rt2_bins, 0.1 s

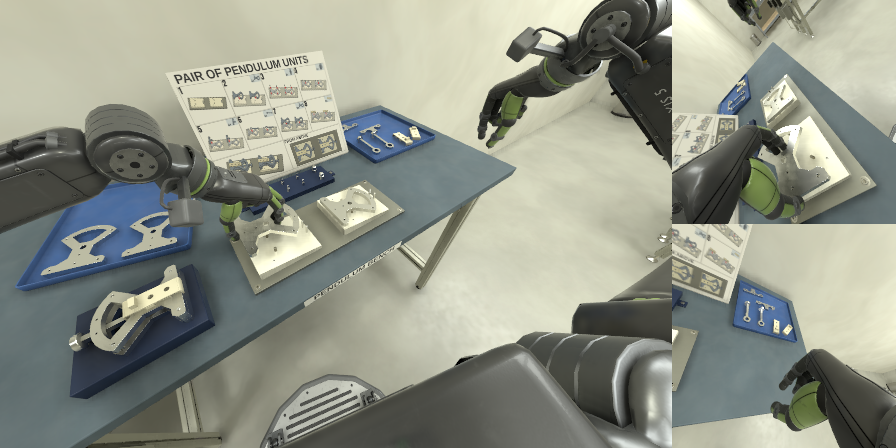R 423 -482 182, 0 0 -100, 97 -26 0, 9, tips 15 30 125, 15 63 125, 6 43 74, -10 40 66, -22 39 59. L 423 23 84, 9 9 -99, -31 95 6, 67, tips 15 -6 124, 23 -88 125, 6 -88 125, -10 -43 56, -22 -42 51. Base. Camera 96 -29 407, 64 -22 -74, -33 -94 0

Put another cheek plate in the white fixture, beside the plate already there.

0 128 128 128 128 128 128 233 128 128 128 128 128 128 128 128 128 128 128 128 128 128 128 127 126 124 128 128 126 117 128 128 128 128 128 128 128 128 128 128 128 128 128 128 128 128 128 128
